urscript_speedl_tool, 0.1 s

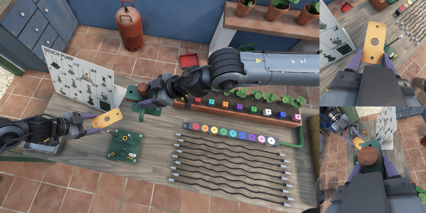R -52 497 236, -72 69 14, 19 0 98, 60. L -278 638 169, 55 78 30, 47 0 -88, 59. Base. Camera 880, 0 93 36, 100 0 0

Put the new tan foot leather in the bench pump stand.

speedl(in_tool([0.000, 0.000, 0.000, 0.00, 0.00, 0.00]), a=5) # right
rq_move(120) # right
speedl(in_tool([0.055, 0.073, 0.015, -0.63, 0.00, 0.78]), a=5) # left
rq_move(120) # left
set_base([0.000, 0.000, 0.00])
